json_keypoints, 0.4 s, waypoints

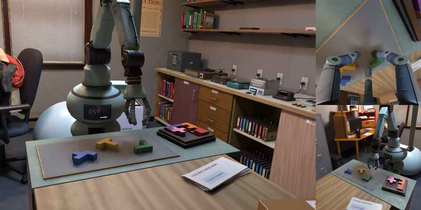R 476 136 98, 22 6 -97, 78 58 22, 45, tips 0 -30 147, 27 15 147, -26 15 147. Base. Camera 1531 -70 438, -94 26 -24, 25 97 6
{"arm": {"points": [448.9, 128.3, 214.4, 450.4, 117.0, 90.6, 501.1, 154.9, 104.7], "thumb": [0.0, -30.1, 146.8], "index": [26.7, 15.2, 146.5], "middle": [-26.4, 15.4, 146.6]}, "base": [0.0, 0.0, 0.000]}

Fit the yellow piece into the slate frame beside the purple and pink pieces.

{"arm": {"points": [519.7, 11.3, 196.8, 499.8, -14.7, 76.8, 540.4, 36.4, 76.8], "thumb": [0.0, -30.9, 146.8], "index": [26.9, 15.2, 146.7], "middle": [-26.0, 15.1, 146.6]}}
